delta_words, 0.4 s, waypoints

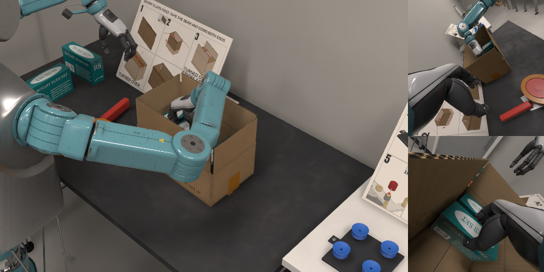R -61 1098 1363, 0 100 1, -73 -1 69, 44, tips 16 16 124, 21 75 125, 4 75 126. L -261 955 1548, 1 100 2, -90 0 43, 57, tips 15 -11 125, 21 -82 126, 4 -83 125. Base. Camera 1984, 0 64 77, 100 0 0

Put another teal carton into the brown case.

R right 1 down 10 near 1 ccw 1 open 4t500498500i500502500m500502500 L right 0 open 1t500500500i500500500m501500501 B500500500
